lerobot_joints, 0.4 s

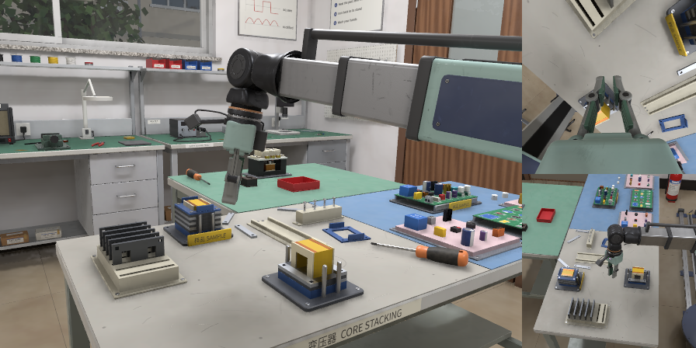R joints -10 97 101 101 9 -93 -44, 707 147 155, 4 17 -98, 82 -57 -6, 14. Torso joints 611. Base. Camera 25 510 343, 83 -52 -19, -53 -85 2
{"j1.pos": -9.5, "j2.pos": 96.8, "j3.pos": 100.5, "j4.pos": 100.5, "j5.pos": 9.3, "j6.pos": -92.8, "j7.pos": -44.4, "grip.pos": 15, "t1.pos": 611.2, "forward.pos": 0.0, "left.pos": 0.0, "turn_left.pos": 0.0}

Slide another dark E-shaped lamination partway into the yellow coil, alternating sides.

{"j1.pos": -15.9, "j2.pos": 93.6, "j3.pos": 139.2, "j4.pos": 139.2, "j5.pos": 13.2, "j6.pos": -88.7, "j7.pos": -64.4, "grip.pos": 15, "t1.pos": 611.2, "forward.pos": 0.0, "left.pos": -0.1, "turn_left.pos": 0.0}
